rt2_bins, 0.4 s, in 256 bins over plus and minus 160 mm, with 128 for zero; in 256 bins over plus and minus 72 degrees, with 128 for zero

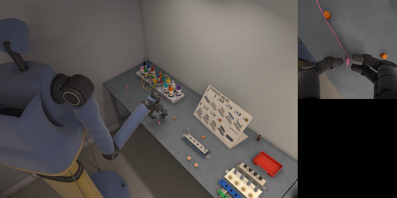R 504 -517 53, 2 0 -100, 34 -94 0, 20, tips 0 -22 159, 15 20 160, -15 20 160. Base. Camera -585 -845 1402, 67 24 -70, 23 -97 -10

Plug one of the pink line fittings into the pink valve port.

0 126 128 123 128 129 129 222 128 128 128 128 128 128 128 128 128 128 128 128
